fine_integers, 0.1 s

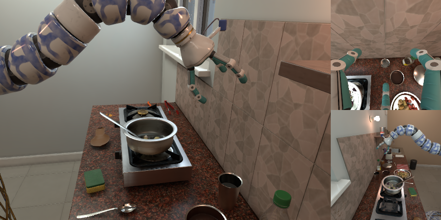R 816 465 1244, 51 47 -72, 33 -88 -35, 121, tips 0 -68 147, 59 34 146, -59 34 146. Camera 1021 -138 1403, -50 78 -37, 84 55 3
81627,46476,124396,-25439,-2939,-8325,12104,0,-6848,14685,5937,3436,14642,-5926,3434,14643

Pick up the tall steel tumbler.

81621,46470,121388,-25445,-2933,-8316,12120,0,-6864,14681,5967,3444,14636,-5962,3445,14637
